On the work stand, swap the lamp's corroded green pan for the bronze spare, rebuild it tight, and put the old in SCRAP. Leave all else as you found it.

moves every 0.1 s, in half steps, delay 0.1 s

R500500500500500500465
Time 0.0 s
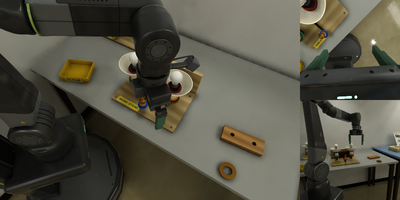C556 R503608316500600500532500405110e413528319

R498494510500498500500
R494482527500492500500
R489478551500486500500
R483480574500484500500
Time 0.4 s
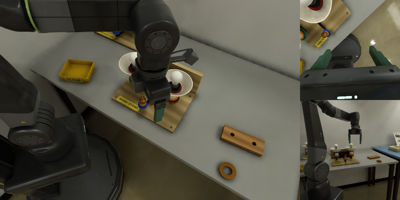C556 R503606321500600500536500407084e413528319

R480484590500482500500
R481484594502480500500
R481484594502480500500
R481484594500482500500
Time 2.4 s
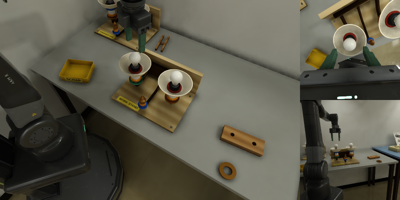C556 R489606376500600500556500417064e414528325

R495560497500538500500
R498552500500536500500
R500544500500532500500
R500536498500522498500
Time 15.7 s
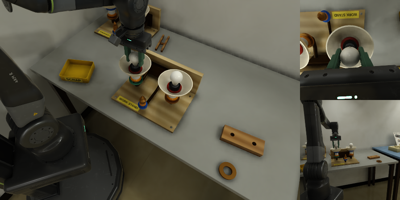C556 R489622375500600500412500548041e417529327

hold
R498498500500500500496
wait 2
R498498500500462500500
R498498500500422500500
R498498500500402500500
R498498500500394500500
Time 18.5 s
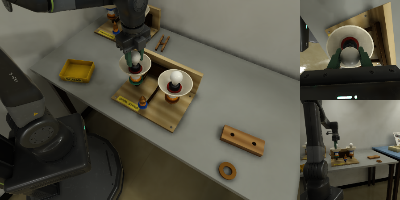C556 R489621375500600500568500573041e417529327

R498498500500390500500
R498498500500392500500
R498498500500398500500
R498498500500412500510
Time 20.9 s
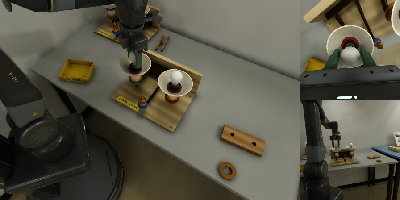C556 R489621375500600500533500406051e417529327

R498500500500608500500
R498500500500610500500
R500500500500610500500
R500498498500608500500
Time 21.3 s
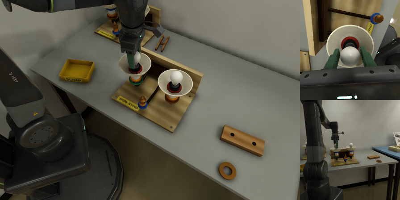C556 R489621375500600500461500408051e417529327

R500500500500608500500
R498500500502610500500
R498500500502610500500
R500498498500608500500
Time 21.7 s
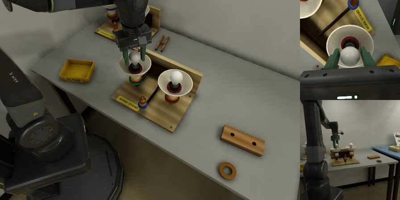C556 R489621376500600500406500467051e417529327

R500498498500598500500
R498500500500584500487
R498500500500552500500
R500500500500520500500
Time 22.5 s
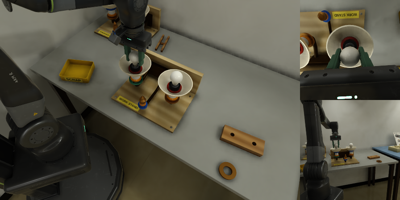C556 R489621375500600500412500548041e417529327

hold
R498498500500500500496
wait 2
R498498500500472500500
R498498498500442500500
R498498498500416500500
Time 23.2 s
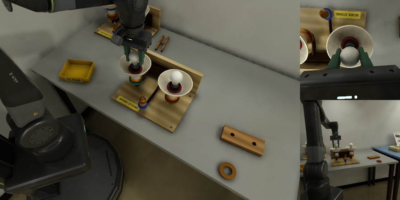C556 R489621375500600500404500528041e417529327

R498498498500400500500
R498498500500392500500
R498498500500390500500
R498498500500392500500
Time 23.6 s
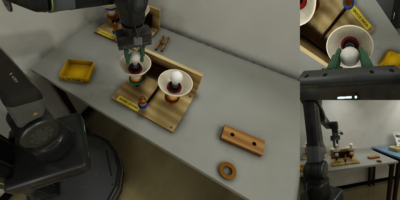C556 R489621375500600500413500450041e417529327

R500498500500392500500
R500498500500390500500
R500498500500390498500
R500498500500392498500
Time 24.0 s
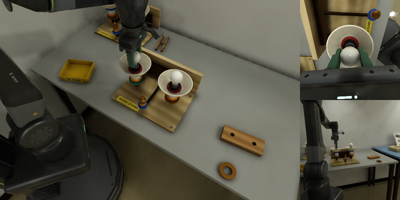C556 R489621375500600500469499405041e417529327

R500498500500392500500
R500498500500390500500
R500498500500390500500
R500498500500390500500
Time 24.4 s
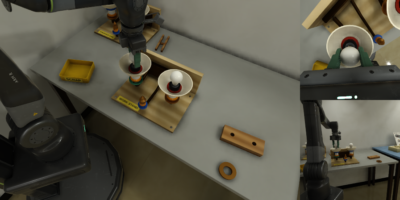C556 R489621375500600500549500413041e417529327

R500498500500390500500
R500498500500392500500
R500498500500392500500
R498498500500390500500
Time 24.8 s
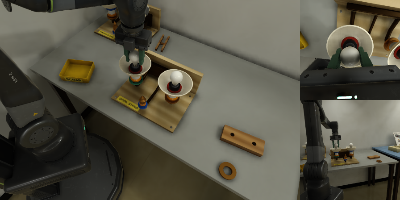C556 R489621375500600500599500489041e417529327

R498498500500390500500
R498498500500392500500
R498498500500394500500
R498498500500410500500
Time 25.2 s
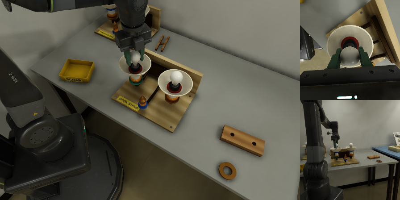C556 R489621375500600500575500566041e417529327

R500498500500430500500
R500496500500460500500
R498494500
hold
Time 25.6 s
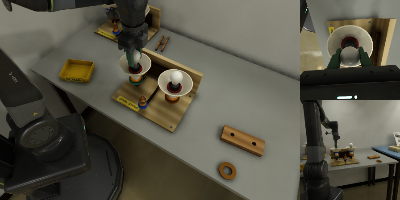C556 R489620375500600500550500587041e417529327

hold
hold
R500474498500504500500
R500444498500510500500
R505420497500520500500
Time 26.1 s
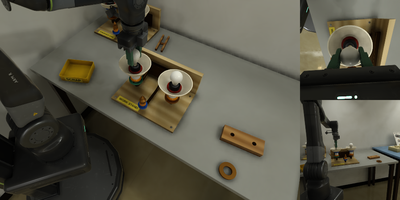C556 R489616375500600500552500585041e415529326

R514410491500528500500
R541428474500532500500
R567458458500532500500
R585484449500530500500
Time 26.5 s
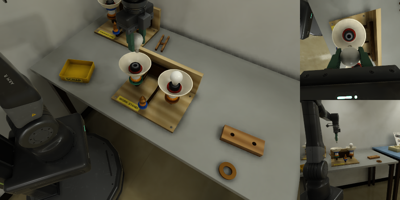C556 R495599371500600500569500572041e417529326

R590496444500530500500
R593502443500530500500
R590502444498528498500
R590502444498528498500
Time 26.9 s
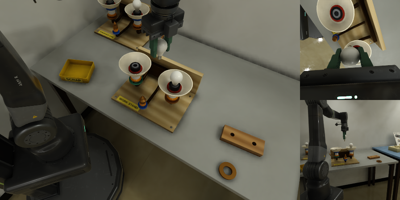C556 R513598361499600501582500557041e427530329

R590500444500528500500
R590500444500528500500
R590502444498528498500
R590502444498528498500
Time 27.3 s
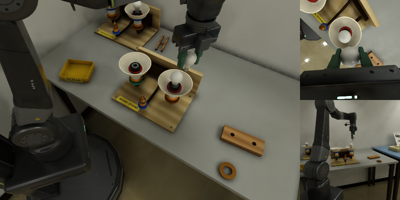C556 R533599349499600500593501538041e443535331

R588500444500528500500
R588500444500528500500
R588500444500528498500
R588502446498528498500
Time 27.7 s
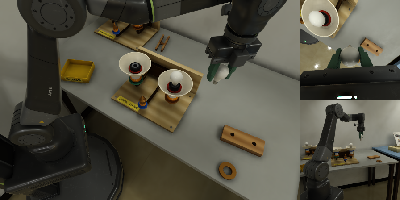C556 R556599335499600500599501514041e466546330

R588506446498530500500
R583524451500532500500
R571546456500534498500
R548570470500536498500
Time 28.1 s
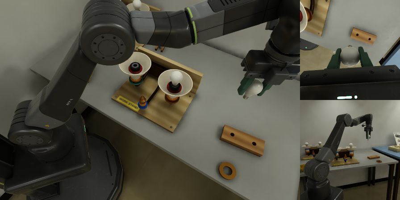C556 R575604323499600500600501490041e486562328

R526590483500534498500
R510600494500530500500
R500604500500528500500
R498602502498528500500
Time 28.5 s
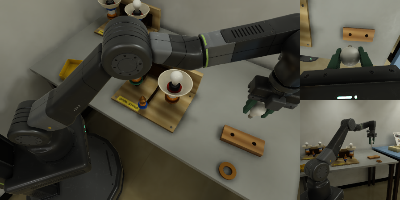C556 R581621320500600500595501468041e489565326

R498594502498526498500
R498576502500520498500
R496550499500514500500
R498524500500508500500
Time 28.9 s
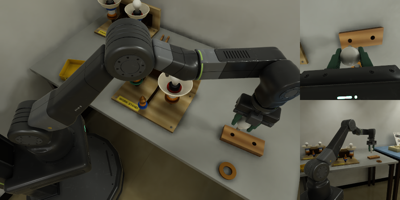C556 R581643320500600500586500449041e490567327

R498506502
hold
hold
hold
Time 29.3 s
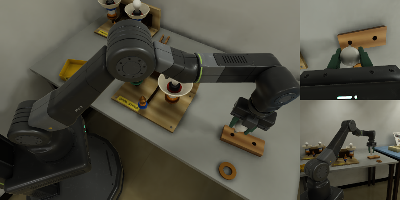C556 R581646320500600500585500448041e490567327

hold
hold
R498496502
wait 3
R505500497
R514502493
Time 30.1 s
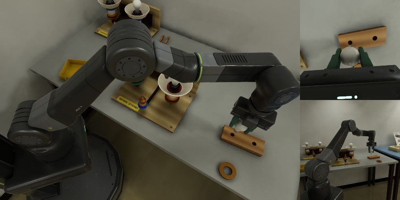C556 R581645320500600500585500448041e491567327

R517504489
R516504491
R516504491
R516504491
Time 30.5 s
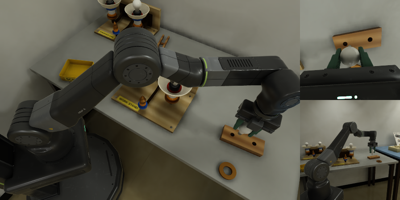C556 R585647318500600500585500448041e494571326

R516502491
R516502491
R516502491
R516504491
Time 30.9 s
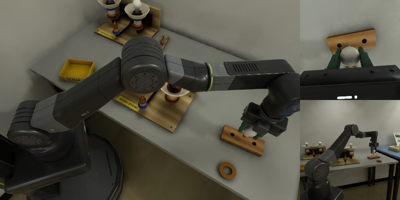C556 R589648316500600500585500448041e497576325

R516504491
R516504491
R518502492
R518504492
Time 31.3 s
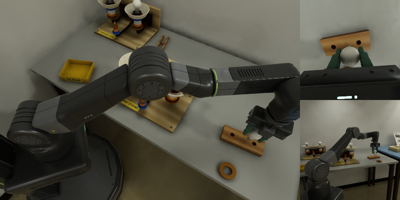C556 R594649314500600500585500448041e502583324

R516504491
R516504493
R514506493
R510510494
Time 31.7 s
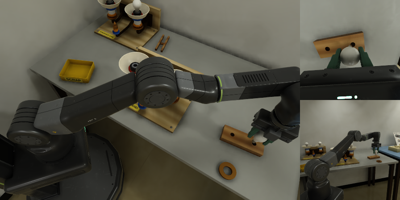C556 R598650312500600500585500448041e506591323

R503514497
R500516500
R498520502
R498518502
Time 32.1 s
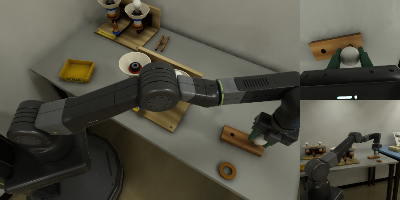C556 R599655311500600500585500448041e507592323

R498510502
hold
hold
hold
R498498502500500500515
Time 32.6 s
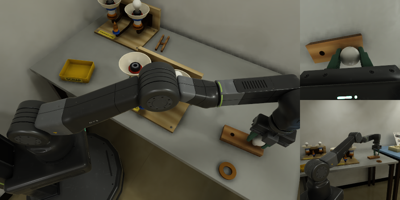C556 R599656311500600500585500448041e507593323

hold
hold
hold
hold
hold
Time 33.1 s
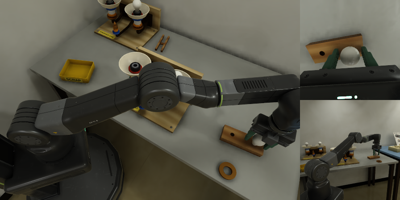C556 R599656311500600500585500448056e507593323

hold
hold
hold
hold
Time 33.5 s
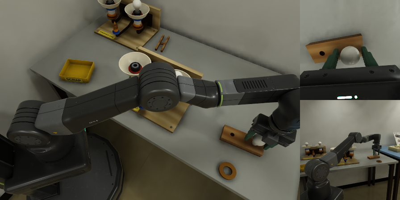C556 R599656311500600500585500448056e507593323

hold
hold
R490476488
R483452476
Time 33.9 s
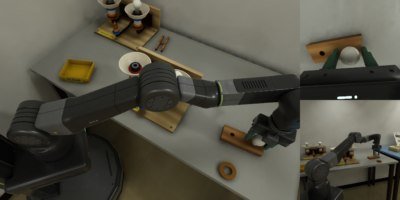C556 R599656311500600500585500448056e507593323

R473428465
R465418464500504500494
R454420486500516500500
R444434514500528500500
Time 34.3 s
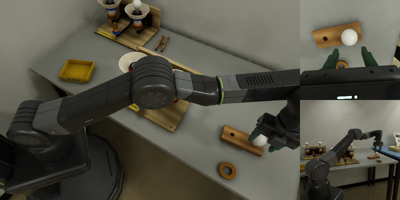C556 R593640304500600500584500445056e499578319

R439444534500534500500
R440452538500536500500
R442456540500536502500
R441454542500536502500
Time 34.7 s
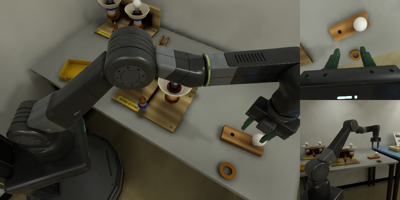C556 R581630310500600500569500428050e489565322

R440454540500538500500
R440454540500536500500
R442456540500536500500
R442456540500536500500
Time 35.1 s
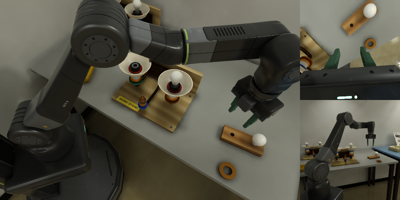C556 R569620318500600500546500411050e476553325

R442458540502536500500
R440462540502536500500
R439466542500536502500
R437470543500536502500
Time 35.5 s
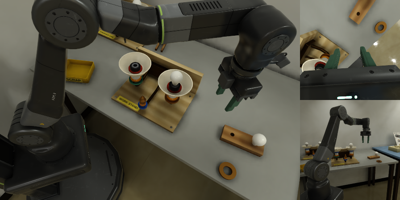C556 R556611327501600500519500402050e463544328

R437478543500538500500
R435482543500538500500
R434486547502536500500
R432490546502536500500
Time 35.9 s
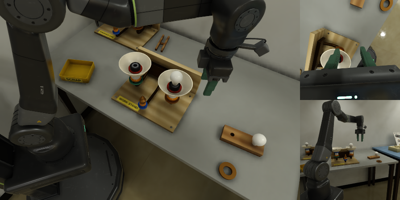C556 R542606337500600499491499400050e450537329

R432496546500536500500
R432498548500536500500
R432498548502536500500
R430500548502536500500
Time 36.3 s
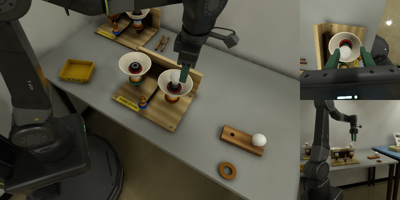C556 R527605348500600499464500407050e437533330

R430500548500538502500
R432500548500538502500
R432500548502536500500
R430500548502536500500
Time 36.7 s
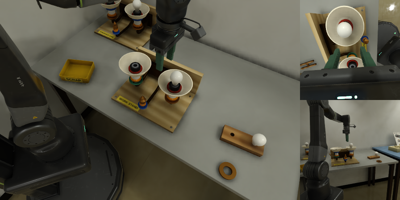C556 R510605360500600499436499423050e424530328

R432500546502536500500
R434502547500536500500
R439510544500538500500
R447524537502538502500
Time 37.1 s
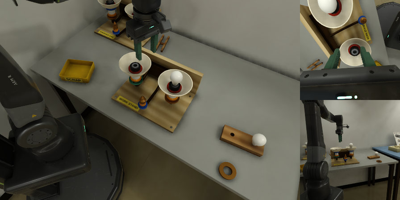C556 R496606371501600499417500444050e416529325

R464548523502536502500
R479568512500534500500
R490574506500530500500
R498566502502524500500
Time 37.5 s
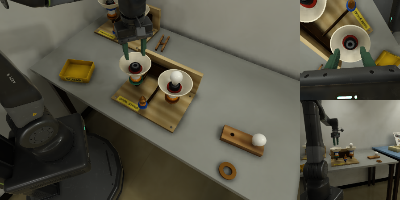C556 R488618375500600499405500468050e417529327

R500550500502514500500
R500532498500504500476
R498514498
hold
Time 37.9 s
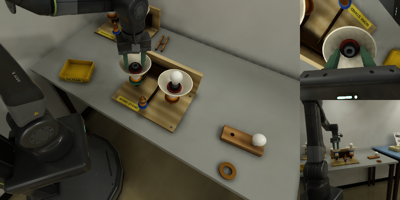C556 R489628375500600500403500477050e419529329

hold
hold
hold
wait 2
R498500500500478500500
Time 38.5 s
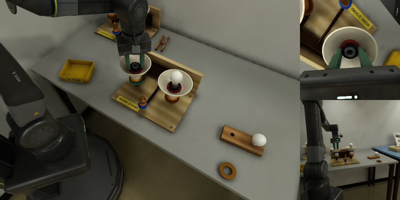C556 R489628375500600500403500477040e419529329

R498500500500452500500
R498498500500424500500
R498498500500402500500
R498498500500392500500
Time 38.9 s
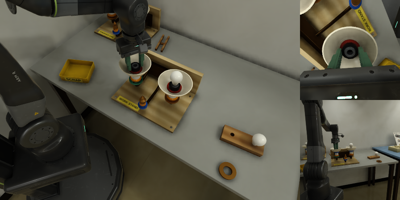C556 R489628375500600500416500445040e419529329

R498498500500390500500
R498498500500390500500
R498498500500392500500
R500498500500392500500
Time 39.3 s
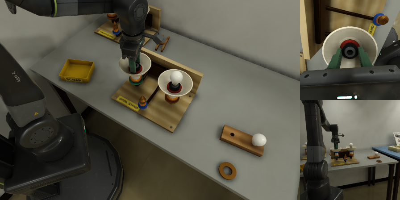C556 R489628375500600500494500400040e419529329

R500498500500390500500
R500498500500390500500
R500498502500392500500
R500498502500392500500
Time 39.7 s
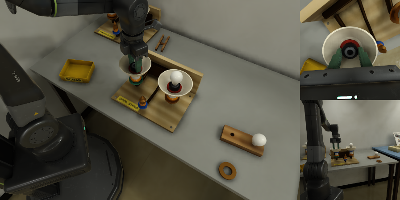C556 R489628375500600500563500422040e419529329

R498498502500390498500
R498498502500390498500
R498498502500390500500
R498498502500390500500
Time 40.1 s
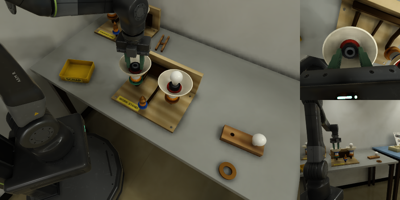C556 R489628375500600500600500494040e419529329

R498498502500390500500
R498498502500392500500
R498498502500392500500
R498498502500390500500
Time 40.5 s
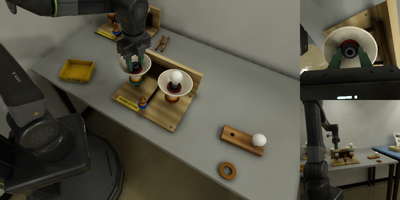C556 R489628375500600500564500577040e419529329

R496498501500390500500
R496498501500390500500
R496498501500394500500
R496498501500416500500
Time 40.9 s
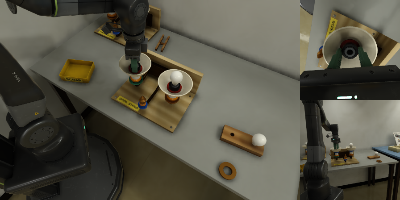C556 R489627375500600500485500599040e419529329

R496498499500442500510
R496498499500472500500
R496498499500500500500
R496498499502540500500
